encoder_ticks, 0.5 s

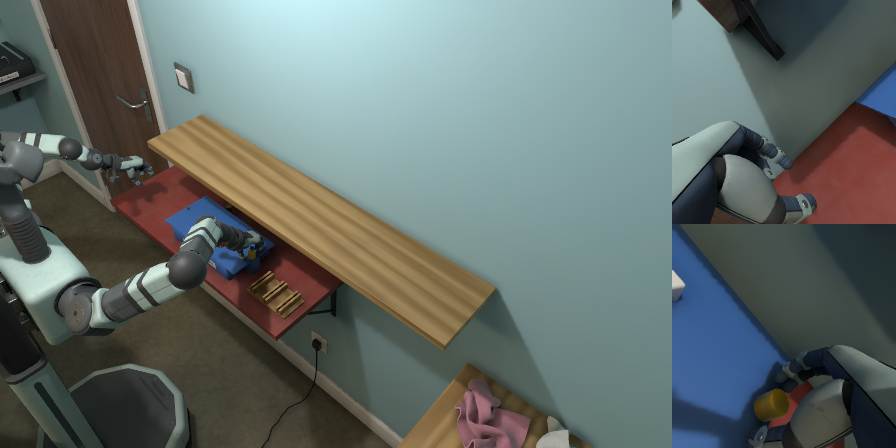R joints 133 40 46 109 46 10 -27, 561 -206 884, 7 2 -100, 100 5 7, 46, tips 12 10 105, 20 69 105, 6 69 105, -8 34 55. L joints 161 59 34 130 50 15 -25, 491 265 955, 26 -9 -96, -97 -5 -26, 18, tips 13 -18 104, 13 -61 105, 5 -36 62, -8 -34 56. Torso joints 599. Base. Camera -100 -1203 2116, 53 50 -69, 70 -72 1
3563,2497,2569,3286,2572,2163,1735,46,12,10,105,20,69,105,6,69,105,-8,34,55,3877,2725,2434,3526,2613,2221,1762,18,13,-18,104,13,-61,105,5,-36,62,-8,-34,56,599,0,0,2048

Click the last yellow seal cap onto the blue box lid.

3579,2500,2570,3294,2579,2163,1738,46,12,11,105,20,70,105,5,69,105,-8,34,55,3877,2725,2434,3527,2614,2221,1762,18,13,-17,104,13,-60,105,5,-36,62,-8,-34,56,599,0,0,2048
